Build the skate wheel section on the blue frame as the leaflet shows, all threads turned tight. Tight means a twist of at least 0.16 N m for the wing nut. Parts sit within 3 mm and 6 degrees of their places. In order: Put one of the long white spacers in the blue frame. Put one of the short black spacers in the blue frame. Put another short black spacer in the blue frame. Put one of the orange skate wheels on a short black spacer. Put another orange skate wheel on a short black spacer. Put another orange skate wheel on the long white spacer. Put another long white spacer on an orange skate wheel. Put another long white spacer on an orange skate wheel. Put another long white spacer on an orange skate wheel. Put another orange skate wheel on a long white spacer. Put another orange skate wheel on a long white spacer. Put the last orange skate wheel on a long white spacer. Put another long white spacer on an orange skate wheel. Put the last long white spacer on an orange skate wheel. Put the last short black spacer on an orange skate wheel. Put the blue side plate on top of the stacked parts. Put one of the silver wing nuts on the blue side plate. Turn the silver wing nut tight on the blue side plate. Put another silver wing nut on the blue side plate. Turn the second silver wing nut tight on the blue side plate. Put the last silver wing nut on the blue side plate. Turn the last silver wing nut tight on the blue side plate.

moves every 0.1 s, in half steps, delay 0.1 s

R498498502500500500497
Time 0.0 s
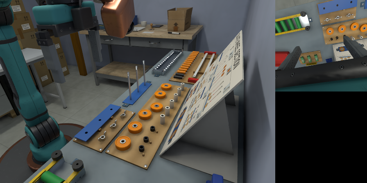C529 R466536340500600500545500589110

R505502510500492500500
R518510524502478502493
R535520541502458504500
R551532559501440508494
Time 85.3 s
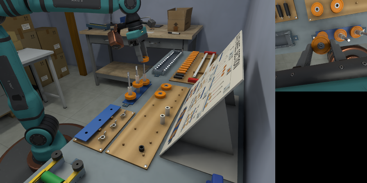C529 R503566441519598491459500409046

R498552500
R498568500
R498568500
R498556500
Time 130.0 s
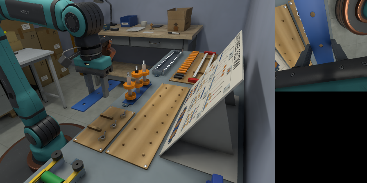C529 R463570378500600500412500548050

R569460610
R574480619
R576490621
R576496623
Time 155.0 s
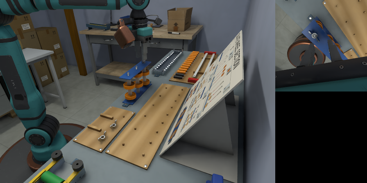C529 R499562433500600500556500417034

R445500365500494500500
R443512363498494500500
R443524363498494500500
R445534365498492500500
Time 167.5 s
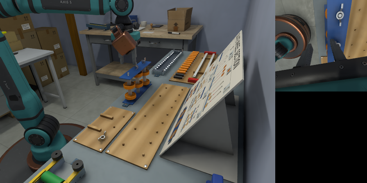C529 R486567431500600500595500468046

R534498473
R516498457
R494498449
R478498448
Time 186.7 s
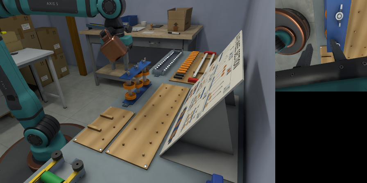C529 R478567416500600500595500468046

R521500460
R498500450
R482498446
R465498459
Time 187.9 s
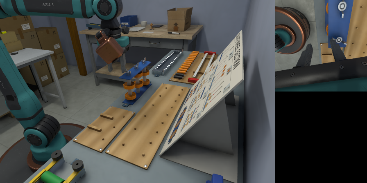C529 R475567414500600500595500468046

R548500498
R536502477
R521506460
R512508459
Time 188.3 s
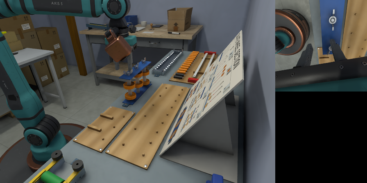C529 R482567416500600500595500468045

R513510467
R516510481
hold
hold
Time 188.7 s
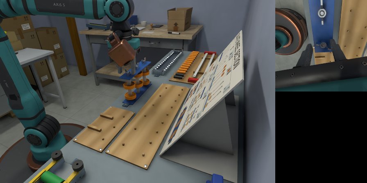C529 R485569410500600500595500468046

R498498500500500500462
hold
hold
hold
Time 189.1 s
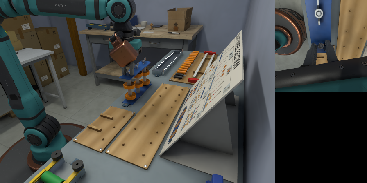C529 R486570410500600500595500468015

hold
hold
R498498500500524498500
R498498500500550498500
R498498500500570500500
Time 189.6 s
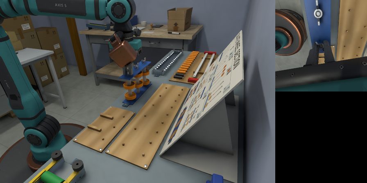C529 R486570410500600500593500463014

R498498500500576500500
R498498500500578500500
R498498500500576500500
R498498500500556500500
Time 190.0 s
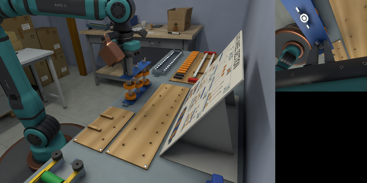C529 R486570409500600500570500428014

hold
hold
hold
hold
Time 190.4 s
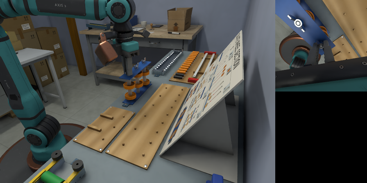C529 R486570410500600500556500417014

R498498500500502500520
hold
hold
hold
hold
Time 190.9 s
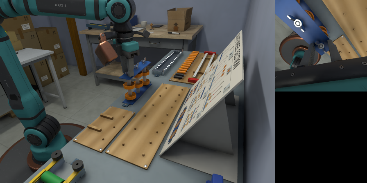C529 R486570409500600500555500417034

hold
R496480500
R496460500500500500508
R498430500
R498406502500500500520
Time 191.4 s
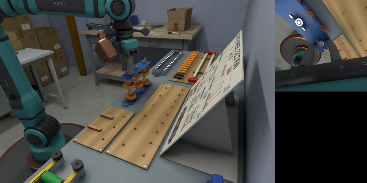C529 R486567409500600500555500417034

R498390502
R498386502500500500526
R498402500
R498426500
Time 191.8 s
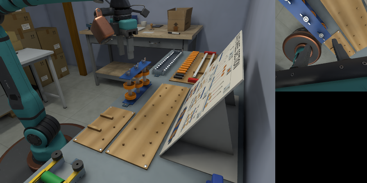C529 R486550410500600500555500417060

R498456500
R498478500
hold
hold
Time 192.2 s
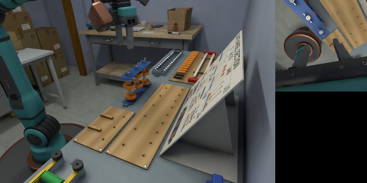C529 R486542410500600500555500417060

hold
hold
hold
hold
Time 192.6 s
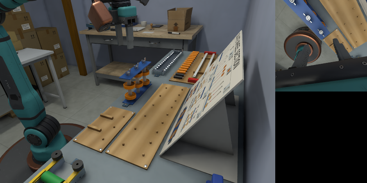C529 R486542409500600500555500417060

hold
hold
hold
hold
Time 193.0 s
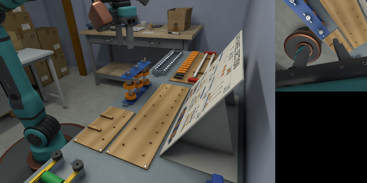C529 R486542409500600500555500417060

done
